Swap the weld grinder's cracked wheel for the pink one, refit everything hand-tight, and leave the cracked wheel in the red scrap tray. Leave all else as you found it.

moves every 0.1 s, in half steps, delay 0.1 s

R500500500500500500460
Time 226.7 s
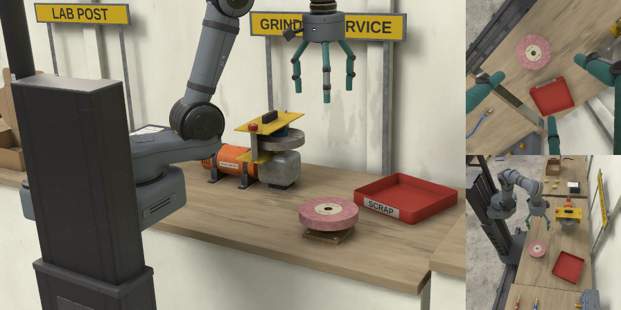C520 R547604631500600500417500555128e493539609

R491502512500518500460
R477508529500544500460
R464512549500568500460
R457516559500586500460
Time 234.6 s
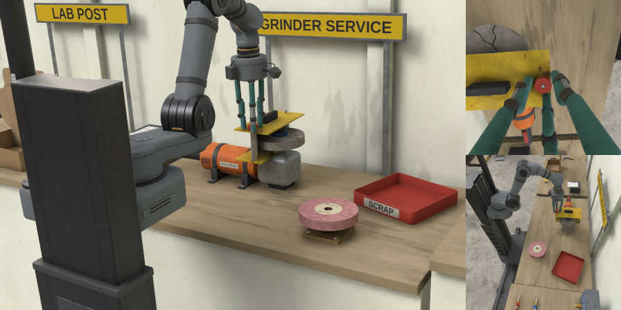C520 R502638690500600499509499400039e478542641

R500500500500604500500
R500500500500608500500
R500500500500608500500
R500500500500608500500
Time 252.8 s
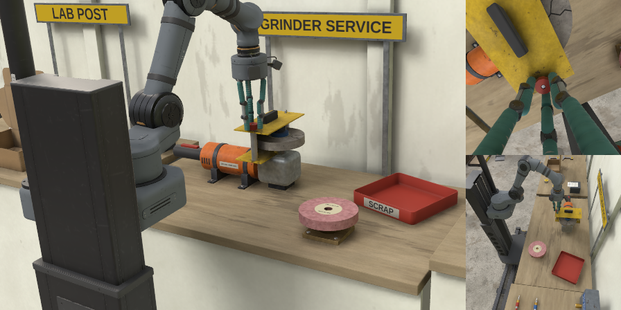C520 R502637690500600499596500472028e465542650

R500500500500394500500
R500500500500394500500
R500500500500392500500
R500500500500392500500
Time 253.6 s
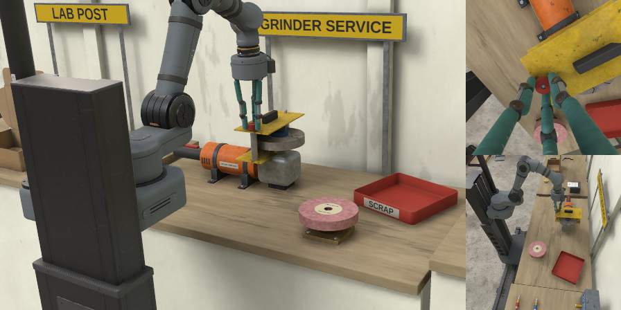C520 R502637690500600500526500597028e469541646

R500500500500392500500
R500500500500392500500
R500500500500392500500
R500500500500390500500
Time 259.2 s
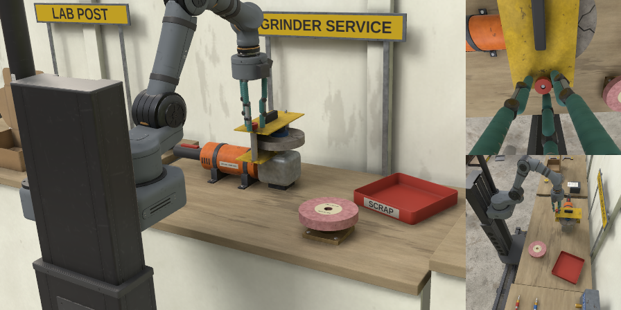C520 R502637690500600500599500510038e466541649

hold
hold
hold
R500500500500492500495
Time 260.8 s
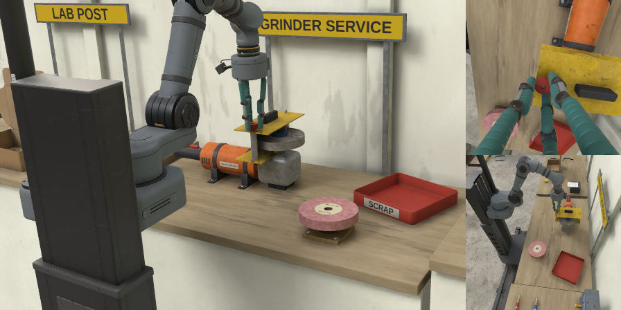C520 R502637690500600500459500591028e471540645

R500500500500396500500
R500500500500396500500
R500500500500394500500
R500500500500394500500
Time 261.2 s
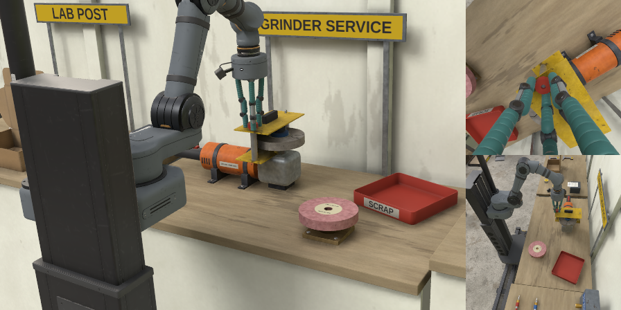C520 R502637690500600500407500536028e474541643

R500500500500396500500
R500500500500396500500
R500500500500394500500
R500500500500394500500
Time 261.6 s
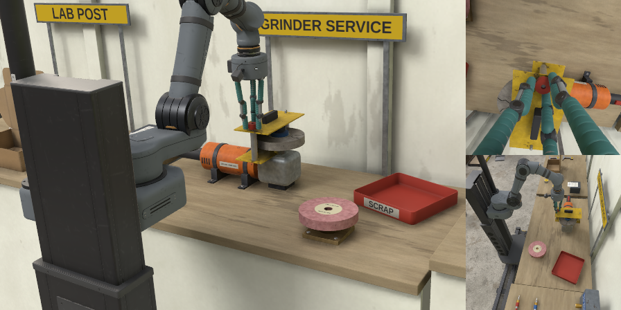C520 R502637690500600500409499459028e476541642

R500500500502396499500
R500500500502396499500
R500500500500394500500
R500498500500402500500
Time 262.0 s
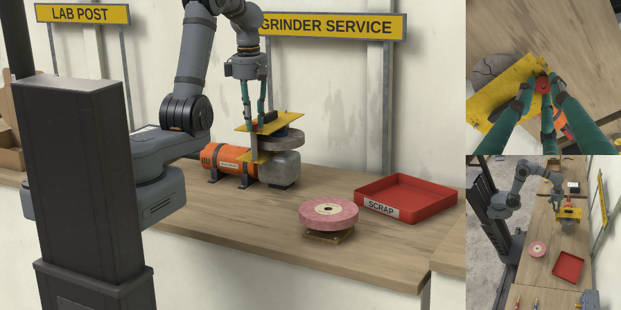C520 R502637690500600500464500407028e477541641

R501496502500438500500
R500494500
hold
R500498500
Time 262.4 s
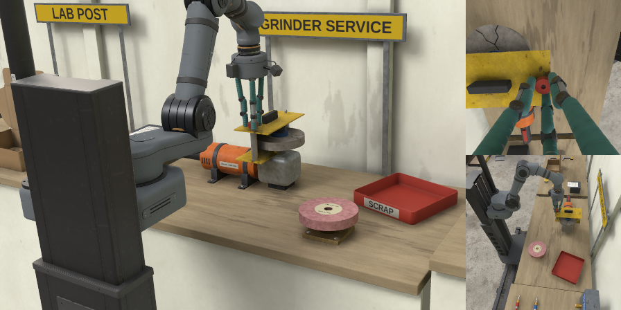C520 R502636690500600500511500401028e478542640

hold
hold
R500482500
R500466497
R509466486500510500500
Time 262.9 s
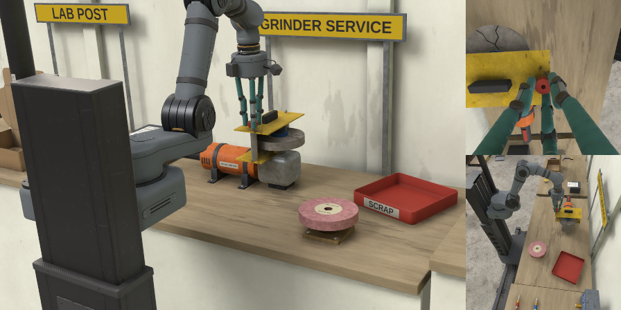C520 R502635690500600500510500401028e478541640

R519476469500520500500
R534486448500530500500
R544496431500536500500
R547502426498538501500
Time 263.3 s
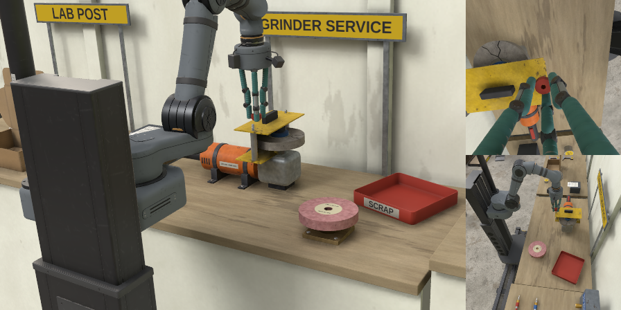C520 R506629683500600500497500400028e478539634

R547506426498538501500
R542514435498538501500
R536524444499538498500
R530536453499538498500
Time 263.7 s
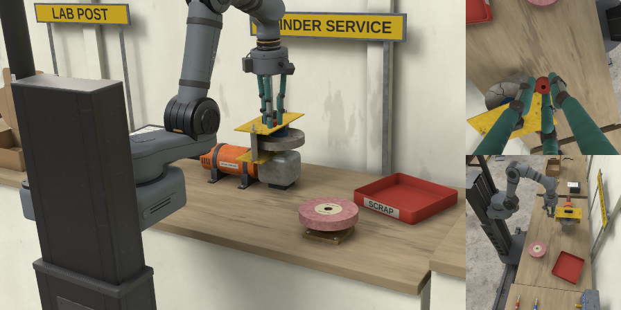C520 R516631668499600500469500405028e481538624

R524546462499538498500
R519556471500538500500
R512564479500538500500
R509574486500538500500
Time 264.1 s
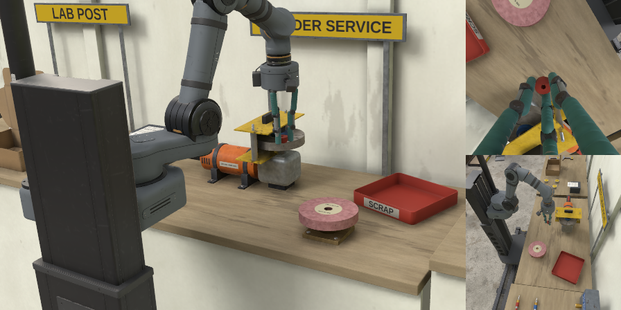C520 R522640659500600500443500418028e485538623

R507580492499538498500
R503586498500538500500
R500588500502538499500
R500590500502538499500
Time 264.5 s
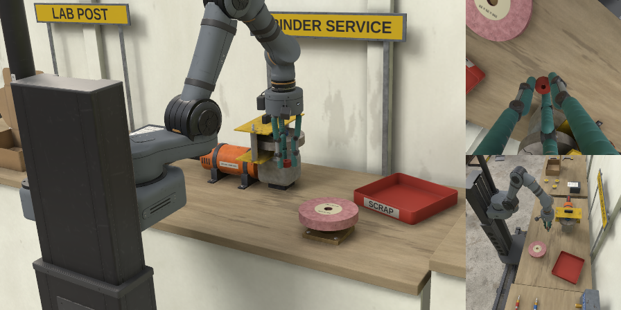C520 R523658657499600499422499438028e492543629

R500590500500538497500
R500584500500536497500
R498576501500532500500
R500558500500522500500
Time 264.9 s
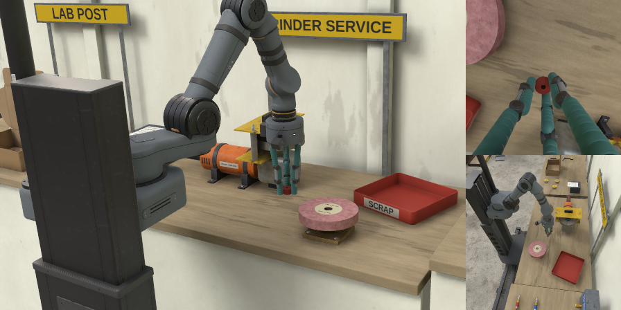C520 R523677657500600499408500462028e501551638

R500540500502512499500
R500530500
R500524500
R500514500
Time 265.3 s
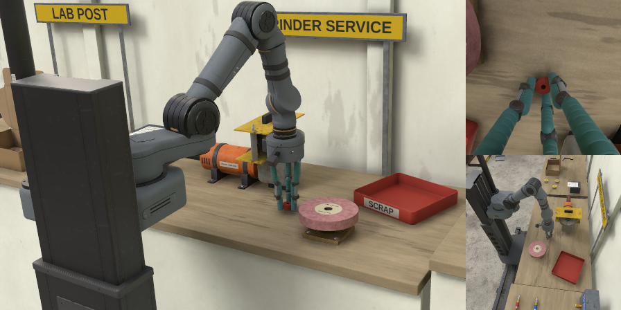C520 R523688657500600500404500473028e507558643

hold
hold
R500502500500500500528
hold
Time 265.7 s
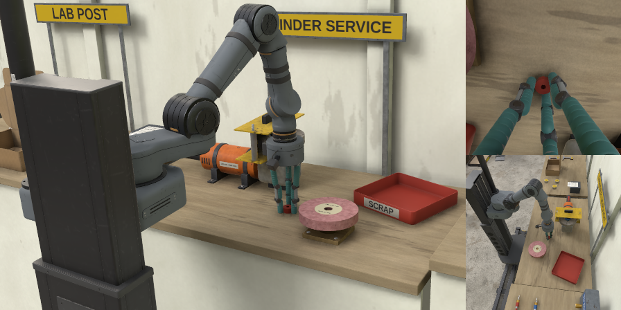C520 R523689657500600500404500473028e508559644

hold
hold
hold
hold
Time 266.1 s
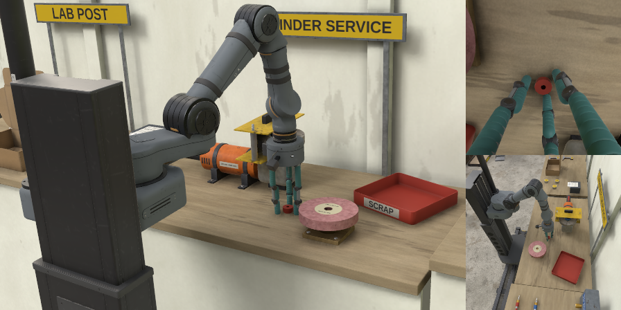C520 R523689657500600500404500473049e508560644

hold
hold
R500482500
R500450500500504500500
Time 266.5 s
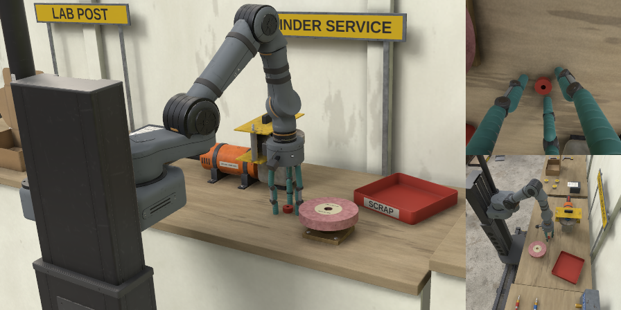C520 R523689657500600500404500473056e508560644

R500422500500510500500
R499402498498518501500
R500394500498522501500
R500390500500524500500
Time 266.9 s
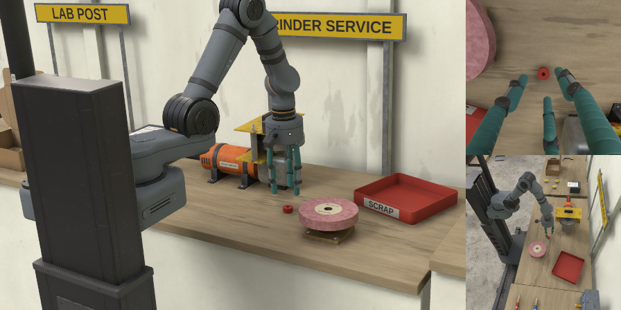C520 R523671657500600500402500482056e500549637

R498390501500526500500
R498390504498526501500
R499394516500528503500
R498398531500530503500
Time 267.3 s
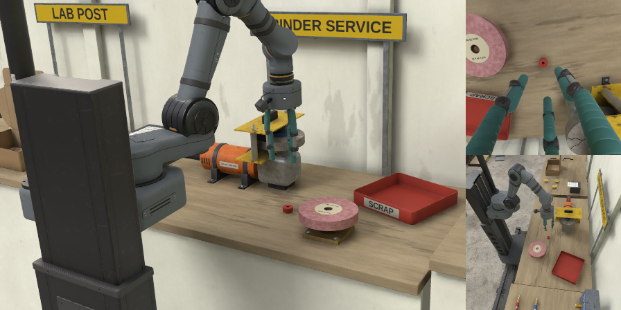C520 R523647658501600500400501500056e487540627

R495410554498532501500
R490428577498534501500
R488452595498532501500
R488474605500530500500
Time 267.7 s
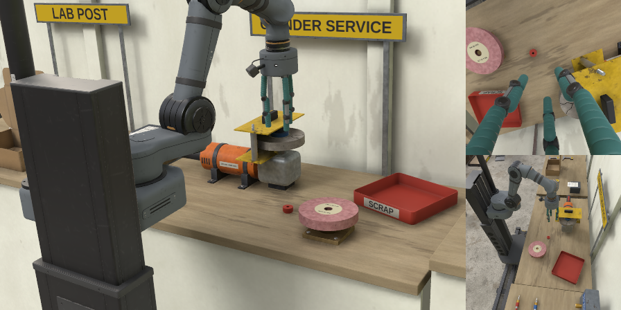C520 R521630670500600500403500524056e481538629

R487490611500528500500
R486498612500526500500
R486502612502524499500
R487504611502524499500
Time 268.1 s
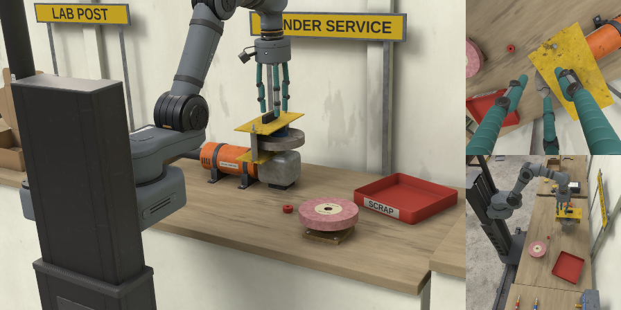C520 R518627694499600499410500543056e483545646

R491514586502520499500
R495534548502514499500
R500544517503508500500
R501544504
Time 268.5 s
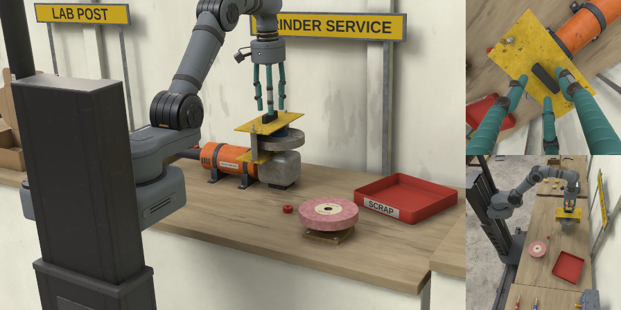C520 R517632709500600498416501555056e484554660

R503532500
R501516502502500499500
hold
hold
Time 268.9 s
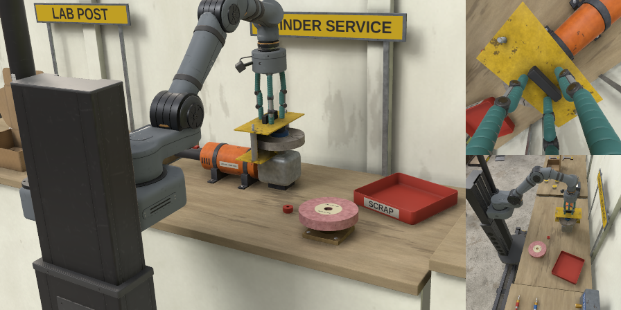C520 R517638709500600499417500556056e485555661

hold
R500500500500500500460
R499500498500500500460
R499500498500500500460
R500500500500500500462
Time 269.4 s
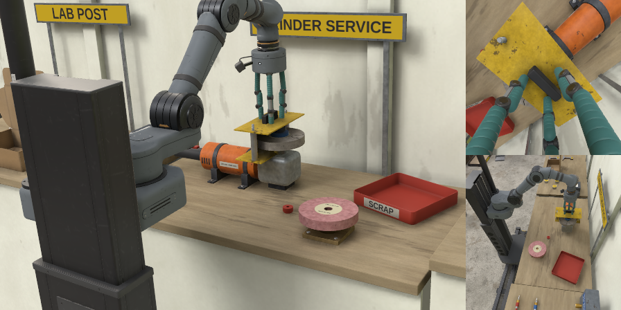C520 R517638709500600500417500556055e485554661

hold
hold
hold
hold
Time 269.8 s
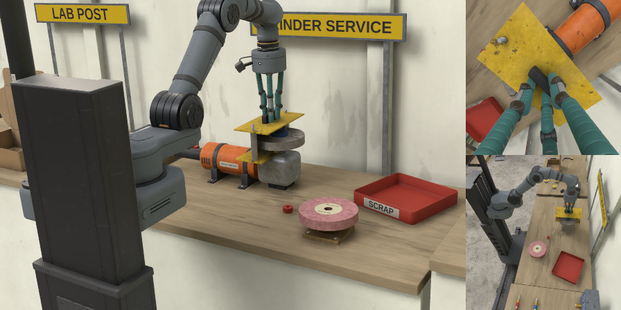C520 R517638709500600500417500556026e485554661

hold
hold
R500490500
R500474500
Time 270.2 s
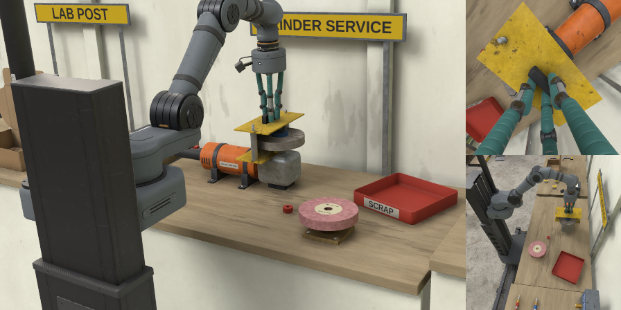C520 R517638709500600500417500556025e485554661

R497458500500502500500
R492450499500508500500
R466458495500516500500
R430474489500526500500
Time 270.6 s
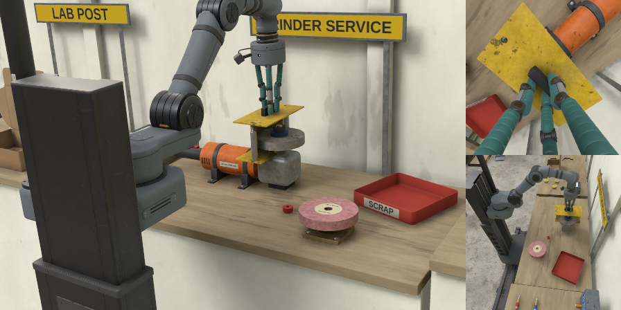C520 R517632709500600500417500556025e484553660

R399488484500532500500
R388494483500532500500
R388498483498532501500
R391500483498532501500
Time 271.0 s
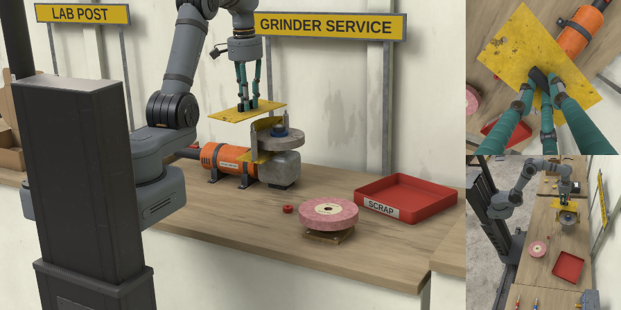C520 R500627707500600500430500572025e470544654

R393498482498532501500
R391496483500532503500
R391498483500532503500
R391498483498532501500
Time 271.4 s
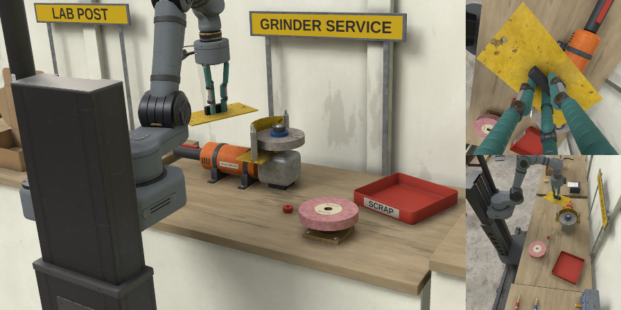C520 R474627703500600500452500588025e456539648

R391498483498532501500
R391498483500532503500
R394506484500534503500
R397516484498536501500
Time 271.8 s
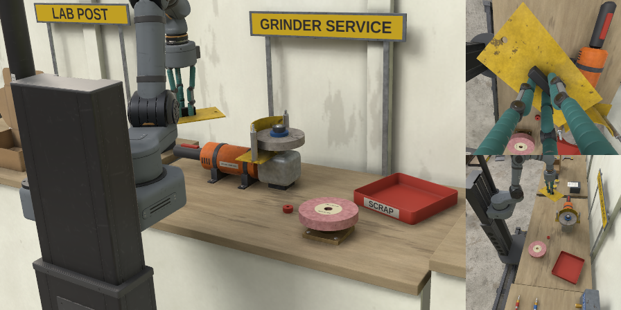C520 R450627699500600500475500597025e443536643

R408530486500538500500
R422546488501538502500
R439564491500538503500
R458582494498538501500
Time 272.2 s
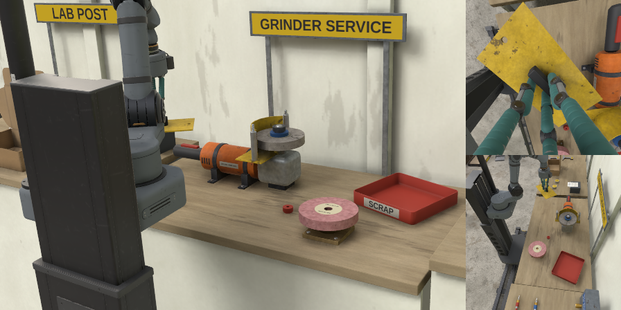C520 R432633697501600500498500600025e432536642

R476594498500536500500
R489602498503534500500
R497606500501534502500
R502608499500532500500
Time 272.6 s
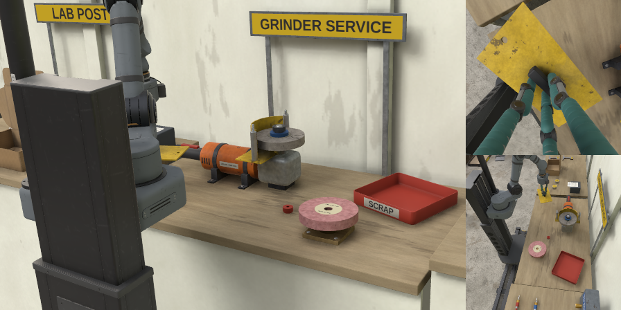C520 R424654695500600500529500596025e427539653

R503602500500530500500
R503596500502530499500
R503576500502522499500
R502552499500512500500
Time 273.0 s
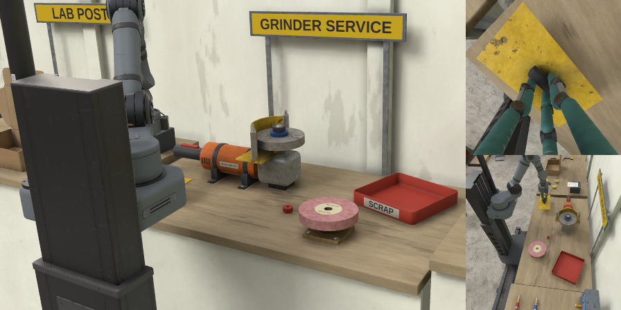C520 R424675695500600499548501588025e425549671

R500534500500506500500
R500526500
R502518499
hold
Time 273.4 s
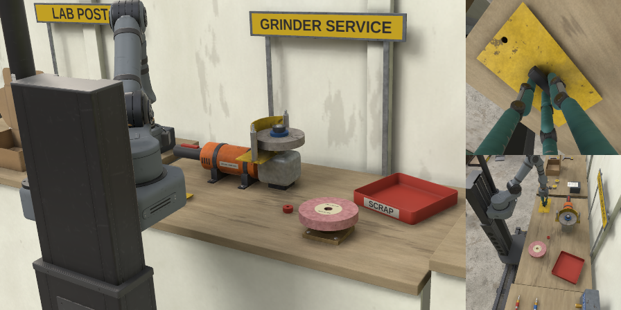C520 R424687695500600499556500583025e424556679

hold
R500500500
hold
R500502500500500500531
hold
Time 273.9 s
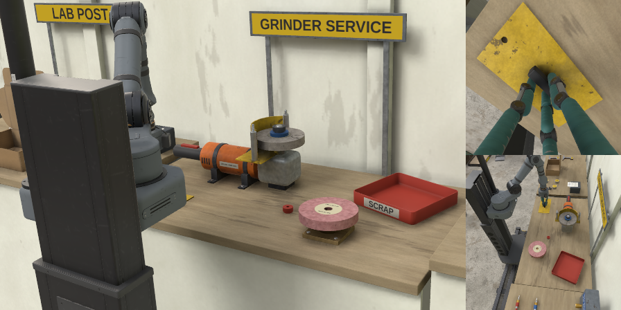C520 R424688695500600500556500583025e424557680

hold
hold
hold
hold
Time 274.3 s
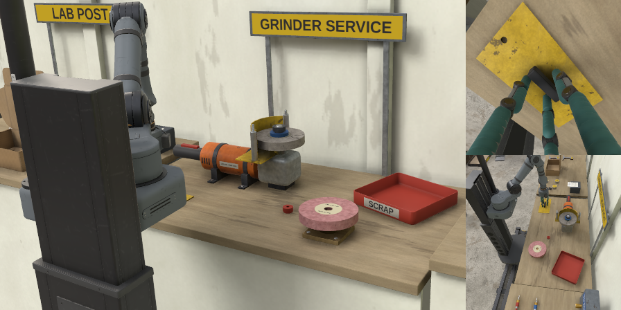C520 R424688695500600500556500583050e424557680

hold
hold
R500482500500502500500
R500450500500506500500
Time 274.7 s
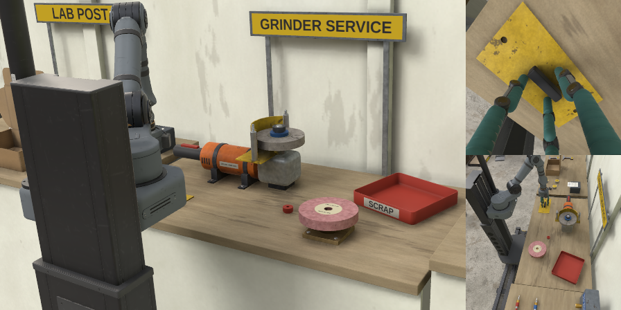C520 R424688695500600500556500583056e424557680

R500420500500514500500
R499402498500526500500
R500392500500532500500
R500388500498534501500
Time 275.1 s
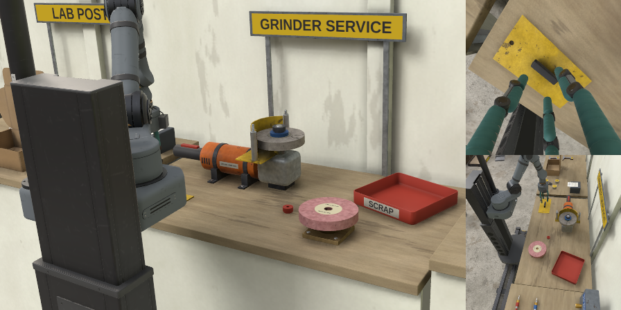C520 R424670695500600500567500575056e424546667

R503388500498536501500
R510392500498538501500e512472429
R521400502497540500500e517480443
R537414503497538500500
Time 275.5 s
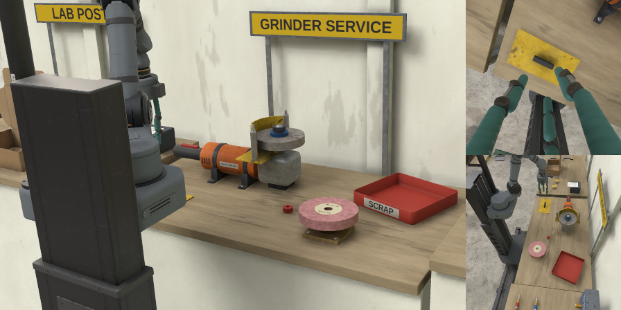C520 R425646695500600501584500554056e426537649

R555430507497538500500
R570448508498540501500
R587464511500540500500
R601478513500538500500
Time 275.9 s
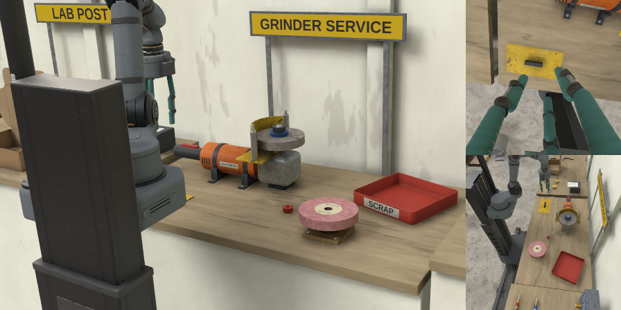C520 R438632697499600500596500528056e430536642

R608490512499536498500
R613498512499536498500
R613500512500536500500
R613500512500534500500
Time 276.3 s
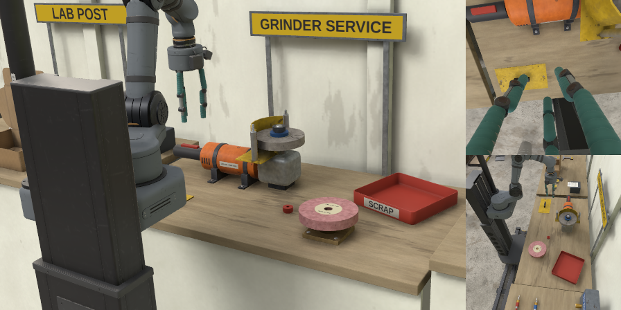C520 R461630699500600500600500500056e440537646

R613500512499534498500
R610500511500534497500
R610500511502536499500
R610500511502534499500
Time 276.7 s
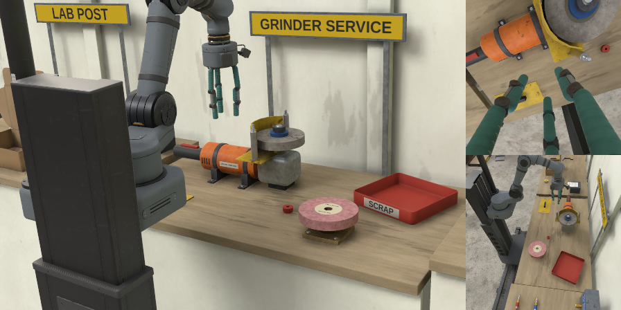C520 R485630702500600499597500475056e454540652

R613500512502534499500
R614500513502534499500
R608506512502536499500
R598518512502536499500
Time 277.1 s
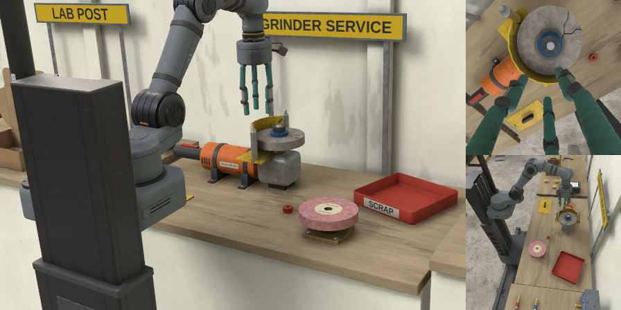C520 R509630704499600500587500450056e471547658

R573536508500532497500
R536556506500526497500
R508560504502518499500
R497552502502508499500
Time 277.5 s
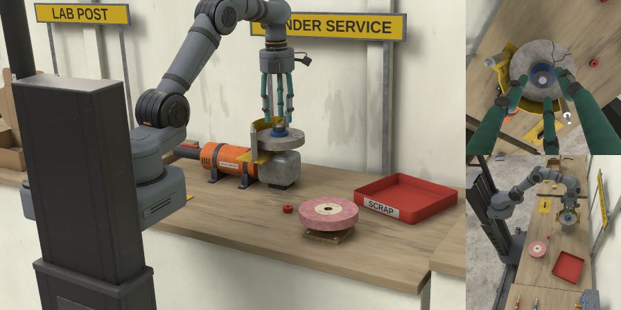C520 R522639705499600499573500432056e483556663

R498534501
R498516501
hold
hold
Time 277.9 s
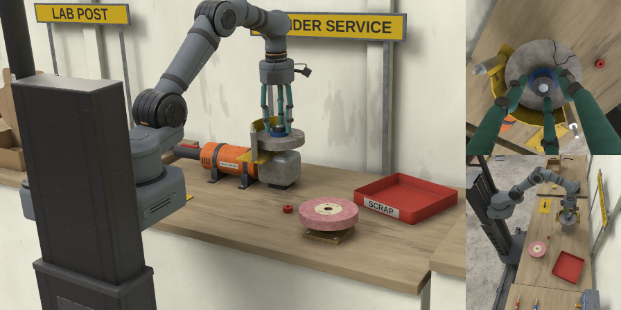C520 R522646706500600500572500431056e483558664

hold
R502500499500500500472
hold
R500500500
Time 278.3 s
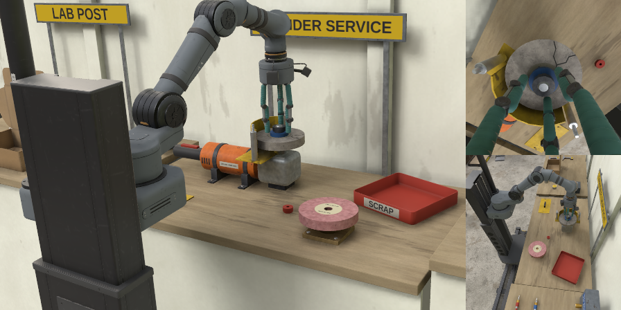C520 R522645706500600500572500431053e482557664

hold
hold
hold
hold
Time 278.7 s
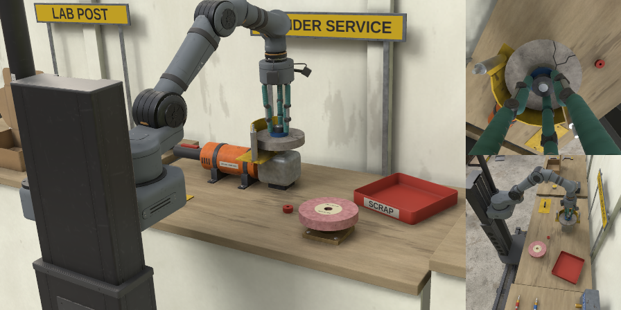C520 R522645706500600500572500431038e482557664

hold
R500500500500476500500
R498500501500432500500
R498500501500398500500
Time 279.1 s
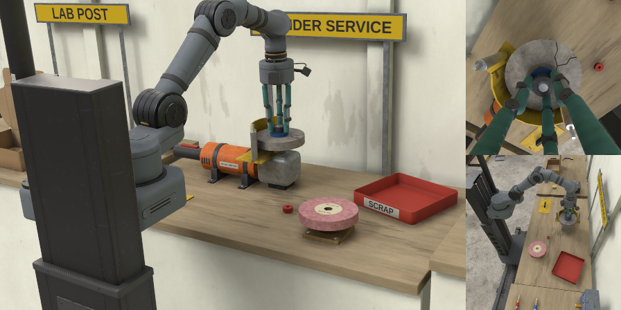C520 R522645706500600500580500440037e483557664

R498500501500388500500
R498500501500388500500
R498500501500390500500
R498500501500390500500
